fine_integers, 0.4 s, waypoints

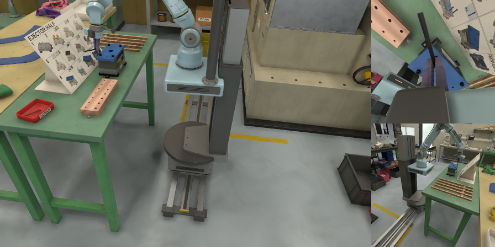R 539 151 981, 8 14 -99, 84 -55 -1, 5. Base. Camera 17 1475 1597, 2 -78 -63, -100 -7 4
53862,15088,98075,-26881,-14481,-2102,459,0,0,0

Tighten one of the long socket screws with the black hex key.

53759,14813,97972,-27016,-14407,-2223,0,-3,-3,-4
